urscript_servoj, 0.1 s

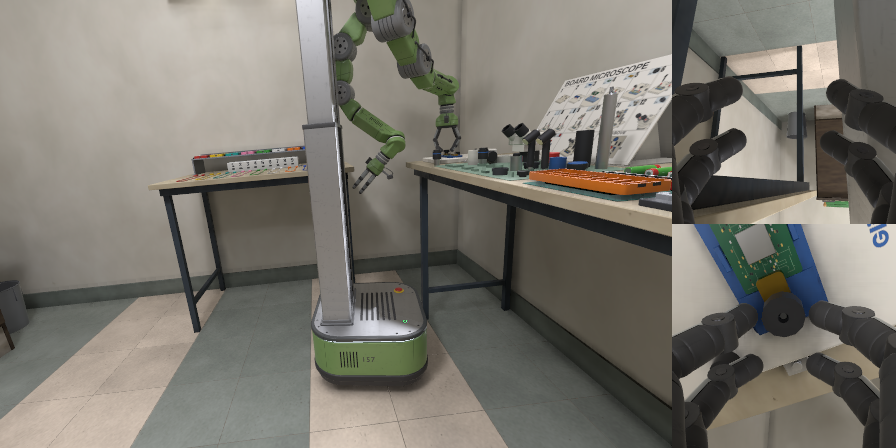R joints -56 35 8 41 148 102 37, 382 251 871, 0 0 -100, -98 21 0, 30, tips 18 -23 147, 18 23 147, -18 22 147, -18 -22 147. L joints -9 -47 29 70 144 115 -126, -11 205 733, -67 7 -74, -10 -99 0, 49, tips 18 33 147, 18 -33 146, -18 -33 146, -18 33 146. Torso joints 835. Base. Camera 42 -1208 943, -12 96 -26, 99 10 -8
servoj([-0.9775, 0.6180, 0.1366, 0.7241, 2.5896, 1.7802, 0.6399]) # right
rq_move(195) # right
set_thumb([0.018, -0.023, 0.147]) # right
set_index([0.018, 0.023, 0.147]) # right
set_middle([-0.018, 0.022, 0.147]) # right
set_ring([-0.018, -0.022, 0.147]) # right
servoj([-0.1599, -0.8265, 0.5117, 1.2216, 2.5091, 2.0108, -2.1929]) # left
rq_move(155) # left
set_thumb([0.018, 0.033, 0.147]) # left
set_index([0.018, -0.033, 0.146]) # left
set_middle([-0.018, -0.033, 0.146]) # left
set_ring([-0.018, 0.033, 0.146]) # left
set_torso([0.835])
set_base([0.000, 0.000, 0.0000])

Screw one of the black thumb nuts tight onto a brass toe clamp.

servoj([-0.9904, 0.5795, 0.1820, 0.7236, 2.5846, 1.7912, 0.1767]) # right
rq_move(193) # right
set_index([0.018, 0.024, 0.147]) # right
set_middle([-0.018, 0.022, 0.146]) # right
set_ring([-0.018, -0.022, 0.146]) # right
rq_move(154) # left
set_index([0.018, -0.034, 0.147]) # left
set_middle([-0.018, -0.034, 0.147]) # left
set_ring([-0.018, 0.032, 0.147]) # left
set_base([0.000, 0.000, 0.0001])
